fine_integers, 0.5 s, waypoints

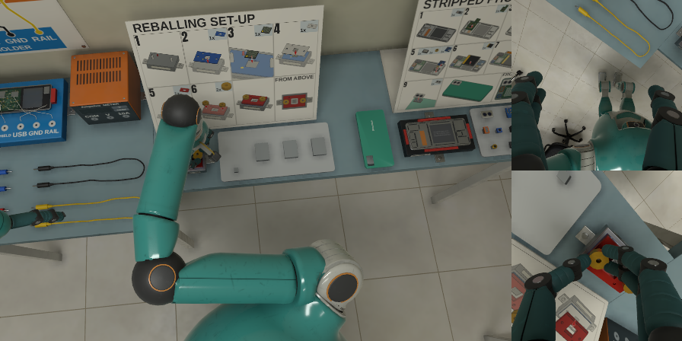R 503 -166 53, 1 0 -100, -28 96 0, 14, tips 0 -16 144, 12 14 146, -12 16 146. L 468 194 274, 0 0 -100, 0 -100 0, 126, tips 0 75 145, 12 -74 147, -12 -74 147. Base. Camera 162 -96 987, 23 -16 -96, -58 -81 0
50271,-16646,5261,-4358,31045,55,1353,0,-1559,14428,1152,1432,14612,-1152,1575,14592,46846,19402,27388,31405,16,-3,12610,0,7515,14544,1151,-7407,14654,-1152,-7407,14654,0,0,0

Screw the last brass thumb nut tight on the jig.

50126,-16606,5268,12429,28804,163,0,0,472,13369,1151,-253,13829,-1152,-113,13900,46848,19393,27394,31407,15,-4,12610,0,7515,14544,1152,-7407,14654,-1151,-7407,14654,-3,-5,-1
